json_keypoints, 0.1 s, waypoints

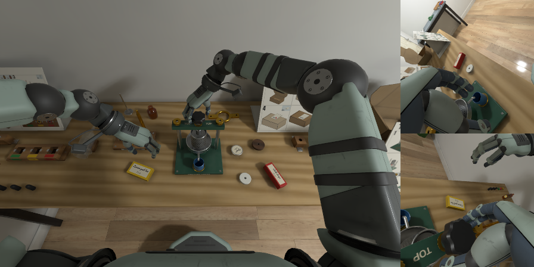R 535 8 238, 1 0 -100, -46 89 0, 60, tips 13 3 105, 20 76 105, 5 75 106, -8 34 56. L 378 169 250, 0 0 -100, 10 100 0, 46, tips 12 -10 104, 20 -68 105, 5 -69 105, -8 -34 55. Base. Head 0 54. Camera 129 1 694, 58 0 -81, 0 -100 0
{"right": {"points": [533.7, 7.5, 357.8, 553.2, -27.7, 238.0, 516.4, 43.2, 237.8], "thumb": [12.9, 3.1, 104.7], "index": [19.9, 75.7, 105.4], "middle": [5.1, 75.4, 105.7], "ring": [-8.0, 34.1, 55.8]}, "left": {"points": [378.1, 169.4, 370.0, 380.8, 202.3, 249.9, 374.3, 136.4, 250.0], "thumb": [12.4, -9.7, 104.2], "index": [19.9, -68.3, 105.4], "middle": [5.4, -68.8, 105.2], "ring": [-8.2, -34.0, 55.2]}, "base": [0.0, 0.0, 0.000], "head": [0.000, 0.943]}

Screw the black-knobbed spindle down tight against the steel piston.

{"right": {"points": [534.9, 7.6, 357.9, 553.8, -21.0, 237.8, 515.8, 36.6, 237.9], "thumb": [12.9, 11.1, 104.7], "index": [19.9, 70.7, 105.4], "middle": [5.1, 70.7, 104.9], "ring": [-7.9, 34.1, 55.4]}, "left": {"points": [376.3, 169.6, 369.8, 380.5, 202.4, 249.8, 373.5, 136.7, 249.8], "thumb": [12.6, -9.8, 104.2], "index": [19.9, -68.1, 105.4], "middle": [5.0, -68.3, 105.2], "ring": [-8.2, -34.0, 55.3]}, "base": [0.0, 0.1, 0.001], "head": [0.001, 0.940]}
